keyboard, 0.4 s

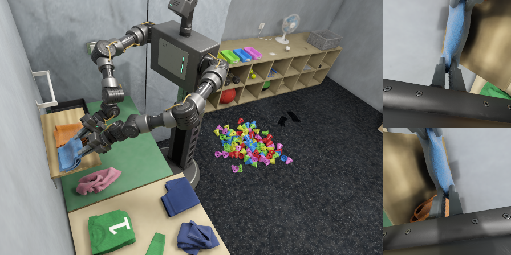R -415 915 795, -66 54 -52, -48 -84 -26, 8. L -368 917 708, -79 55 -27, 49 83 26, 8. Base. Camera 2058, 10 69 72, 99 -15 0

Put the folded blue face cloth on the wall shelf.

R> d19 f21 w11 k1 x4 L> d20 f21 w11 j1 x3
